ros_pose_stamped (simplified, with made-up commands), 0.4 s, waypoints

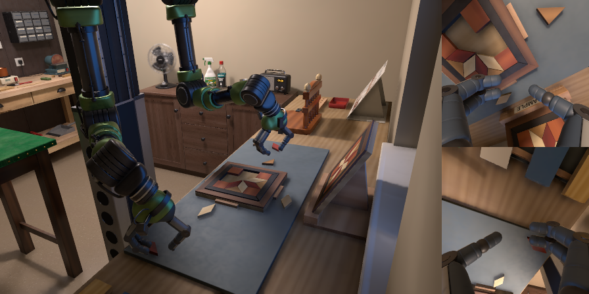R 375 -379 87, 0 0 -100, -90 -44 0, 40, tips 0 -29 129, 12 29 131, -12 28 131. L 466 140 130, 0 -1 -100, 62 78 -1, 40, tips 0 29 130, 12 -28 131, -12 -28 131. Base. Camera 785 -806 581, -45 80 -39, 88 47 -5
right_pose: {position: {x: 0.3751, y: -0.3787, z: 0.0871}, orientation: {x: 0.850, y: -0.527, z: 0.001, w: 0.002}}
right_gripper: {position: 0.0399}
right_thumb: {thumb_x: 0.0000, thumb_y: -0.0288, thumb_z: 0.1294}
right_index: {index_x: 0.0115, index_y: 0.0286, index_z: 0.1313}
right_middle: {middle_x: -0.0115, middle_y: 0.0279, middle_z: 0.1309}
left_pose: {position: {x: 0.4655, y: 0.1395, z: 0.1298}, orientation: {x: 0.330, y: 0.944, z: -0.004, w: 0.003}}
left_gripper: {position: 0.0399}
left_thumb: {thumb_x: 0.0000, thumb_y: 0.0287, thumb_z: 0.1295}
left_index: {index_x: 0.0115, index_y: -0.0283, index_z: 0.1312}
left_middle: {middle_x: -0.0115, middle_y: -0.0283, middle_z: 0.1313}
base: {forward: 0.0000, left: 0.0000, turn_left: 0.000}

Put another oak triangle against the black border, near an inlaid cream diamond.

right_pose: {position: {x: 0.3169, y: -0.3416, z: 0.0695}, orientation: {x: 0.955, y: -0.295, z: -0.001, w: -0.002}}
right_gripper: {position: 0.0319}
right_thumb: {thumb_x: 0.0000, thumb_y: -0.0248, thumb_z: 0.1285}
right_index: {index_x: 0.0115, index_y: 0.0240, index_z: 0.1298}
right_middle: {middle_x: -0.0115, middle_y: 0.0242, middle_z: 0.1297}
left_pose: {position: {x: 0.4584, y: 0.1573, z: 0.1209}, orientation: {x: -0.005, y: 0.997, z: -0.014, w: 0.070}}
left_gripper: {position: 0.0334}
left_thumb: {thumb_x: 0.0000, thumb_y: 0.0248, thumb_z: 0.1291}
left_index: {index_x: 0.0115, index_y: -0.0248, index_z: 0.1302}
left_middle: {middle_x: -0.0115, middle_y: -0.0243, middle_z: 0.1303}
